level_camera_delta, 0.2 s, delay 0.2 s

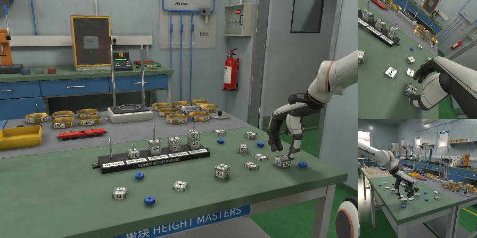R 349 379 912, 0 100 0, -33 0 94, 50, tips 21 30 176, 34 102 178, 9 102 178, -14 58 93, -30 56 84. Base. Camera 1219, 0 29 96, 100 -1 0

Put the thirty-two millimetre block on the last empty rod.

R500520499500499500499t500501500i500499500m500499500r500500500l500500500
